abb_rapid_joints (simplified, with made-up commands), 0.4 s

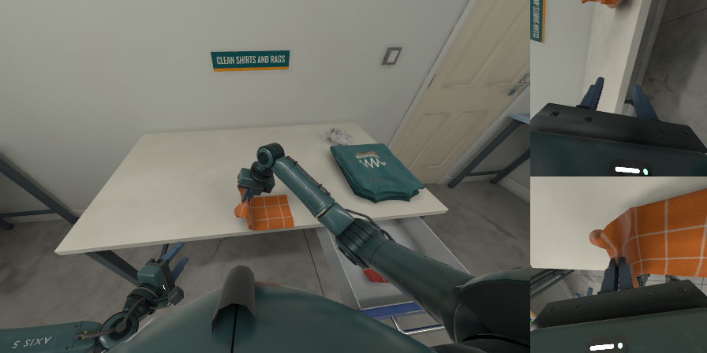R joints 43 5 -38 77 44 -91 41, 524 7 898, 8 39 -92, 1 -92 -39, 4. L joints 45 65 -114 121 -57 -59 37, 372 214 846, 89 -28 -36, -38 -1 -93, 51. Torso joints 447. Base. Head -7 43. Camera 112 -10 1381, 73 -9 -68, -12 -99 0
T_ROB_R: MoveAbsJ [42.9,4.8,-37.8,77.4,44.3,-91.1,40.6], v10, fine, tool0;
T_ROB_R: g_MoveTo 4.0;
T_ROB_L: MoveAbsJ [45.3,64.6,-114.3,121.3,-57.0,-58.6,37.4], v10, fine, tool0;
T_ROB_L: g_MoveTo 50.6;
Set_torso [447.3];
Set_base [0.0,0.0,0.0];
Set_head [-6.9,42.9];

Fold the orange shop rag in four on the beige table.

T_ROB_R: MoveAbsJ [38.7,9.4,-32.7,80.4,50.1,-88.0,34.9], v80, fine, tool0;
T_ROB_R: g_MoveTo 5.6;
Set_head [-7.0,43.0];
